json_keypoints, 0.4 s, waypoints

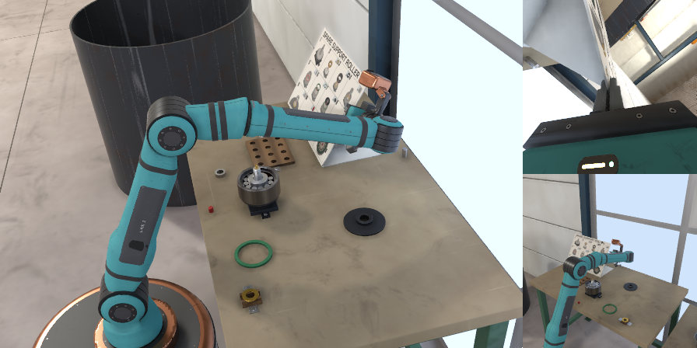R 818 168 176, -10 98 -15, -87 -1 50, 3. Base. Camera 344 -1288 1063, 11 80 -59, 98 -20 -10
{"arm": {"points": [829.9, 49.7, 193.9, 827.6, 167.9, 170.4, 807.9, 167.6, 181.8]}, "base": [0.0, 0.0, 0.000]}

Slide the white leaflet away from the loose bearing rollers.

{"arm": {"points": [841.5, 88.5, 194.5, 825.2, 205.6, 171.6, 807.6, 203.4, 181.9]}, "base": [0.0, -0.2, 0.000]}
